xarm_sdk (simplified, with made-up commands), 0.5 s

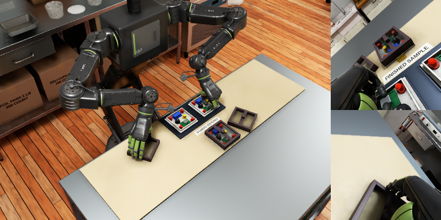R 447 -295 39, 0 0 -100, 50 -87 0, 96, tips 14 -13 123, 21 106 124, 4 106 125, -13 106 122, -28 100 105. L 459 75 34, 3 0 -100, -100 3 -3, 3, tips 18 -33 106, 18 -59 109, 6 -45 64, -10 -43 57, -22 -41 52. Base. Camera 1146 -780 1122, -53 45 -72, 65 76 0
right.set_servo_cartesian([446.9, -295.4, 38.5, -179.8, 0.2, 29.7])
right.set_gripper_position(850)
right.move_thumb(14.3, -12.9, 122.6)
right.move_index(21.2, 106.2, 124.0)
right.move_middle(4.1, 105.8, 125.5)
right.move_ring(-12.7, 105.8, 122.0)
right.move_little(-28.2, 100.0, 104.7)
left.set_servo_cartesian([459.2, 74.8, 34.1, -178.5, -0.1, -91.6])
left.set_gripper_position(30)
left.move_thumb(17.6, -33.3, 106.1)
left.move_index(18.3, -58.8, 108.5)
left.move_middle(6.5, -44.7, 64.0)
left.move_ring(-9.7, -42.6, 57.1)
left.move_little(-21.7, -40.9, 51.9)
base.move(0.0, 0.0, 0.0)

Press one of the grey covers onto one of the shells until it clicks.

right.set_servo_cartesian([447.1, -294.9, 39.6, -179.7, 0.2, 29.9])
right.set_gripper_position(788)
right.move_thumb(14.7, -3.4, 125.1)
right.move_index(20.3, 103.1, 125.0)
right.move_middle(3.3, 102.9, 125.5)
right.move_ring(-12.7, 103.7, 122.9)
right.move_little(-28.5, 100.0, 104.7)
left.set_servo_cartesian([458.8, 76.5, 32.8, -178.5, 0.0, -91.6])
left.set_gripper_position(2)
left.move_thumb(17.4, -36.0, 104.4)
left.move_index(19.3, -54.7, 106.2)
left.move_middle(6.5, -44.7, 63.9)
left.move_ring(-9.7, -42.7, 56.9)
left.move_little(-21.4, -40.9, 51.8)
base.move(0.1, 0.0, 0.0)
